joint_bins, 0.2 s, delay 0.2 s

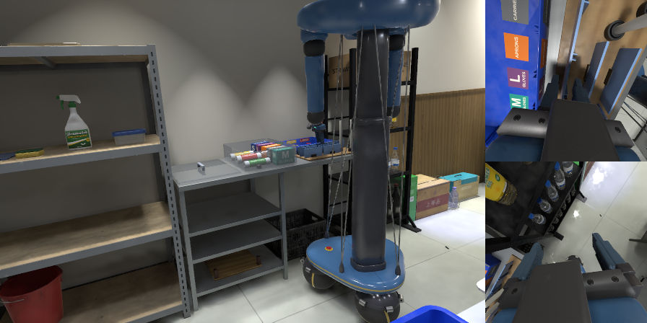R joints 30 1 128 0 -103 0, 433 -419 1056, 37 -21 -91, -50 -87 0, 94. L joints -19 3 96 6 -91 -53, 456 63 884, 10 -15 -98, -95 -31 -5, 28. Torso joints 788. Base. Camera -1512 728 1234, 97 -5 -22, -7 -99 -7

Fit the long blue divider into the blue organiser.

128 128 128 128 128 128 255 128 128 125 128 131 128 76 128 128 128 128
